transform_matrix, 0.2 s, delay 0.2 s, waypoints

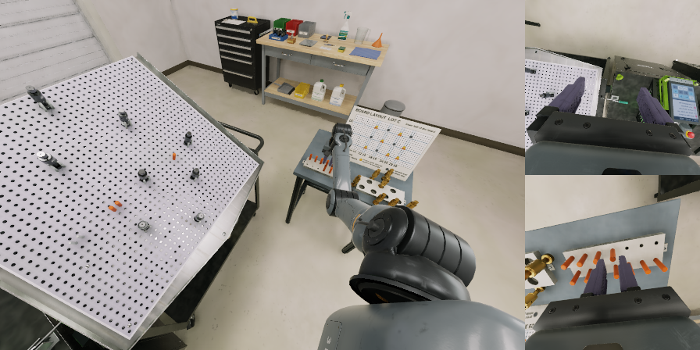R 215 -801 894, 0 0 -100, 100 1 0, 24. L 384 261 1338, 0 0 -100, 0 100 0, 94. Base. Head -60 52. Camera 198 -64 1610, 31 -53 -79, -86 -51 0
right matrix: -0.008 1.000 0.004 0.215 1.000 0.008 0.002 -0.801 0.002 0.004 -1.000 0.894; gripper: 0.024
left matrix: -1.000 0.000 0.000 0.384 0.000 1.000 0.000 0.261 0.000 0.000 -1.000 1.338; gripper: 0.094
base: 0.000 0.000 0.000
head: -1.040 0.912

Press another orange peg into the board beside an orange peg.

right matrix: -0.007 1.000 0.003 0.215 1.000 0.007 0.000 -0.801 0.000 0.003 -1.000 0.891
left matrix: -1.000 0.000 0.000 0.384 0.000 1.000 0.000 0.261 0.000 0.000 -1.000 1.339
base: 0.000 0.000 -0.001
head: -1.038 0.912
